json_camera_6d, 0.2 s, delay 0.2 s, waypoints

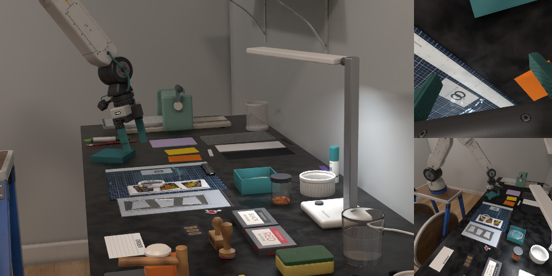R -214 17 2062, 25 96 16, 31 -24 92, 110. Camera 519, -3 -98 -22
{"arm": {"position": [-0.214, 0.017, 2.062], "rotation": [-0.917, 0.180, 0.355, 0.310, -0.235, 0.921], "gripper": 0.110}}

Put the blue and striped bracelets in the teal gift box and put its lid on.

{"arm": {"position": [-0.245, 0.015, 2.096], "rotation": [-0.917, 0.177, 0.359, 0.314, -0.238, 0.919], "gripper": 0.110}}
